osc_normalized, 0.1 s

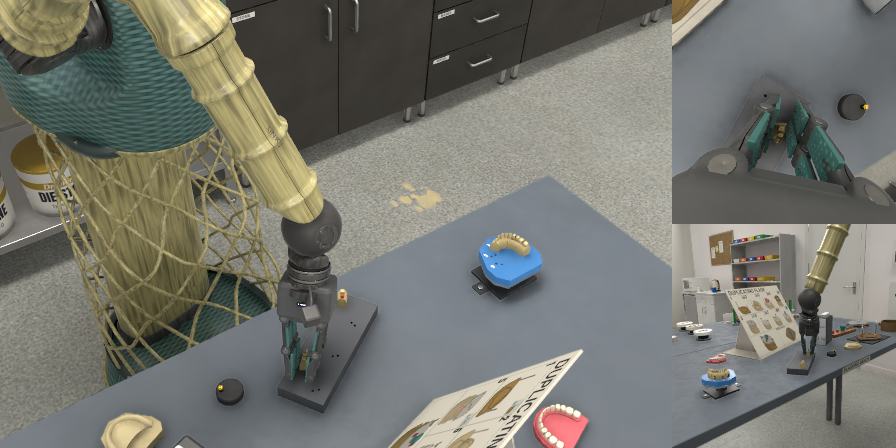R 703 -251 999, 18 -31 -93, -87 -50 0, 19. Base. Camera 1196 -724 1951, -48 54 -69, 75 67 0

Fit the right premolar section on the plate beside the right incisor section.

[0.002, -0.003, -0.002, 0.000, 0.000, 0.000, 0.82, 0.000, 0.000, 0.000]
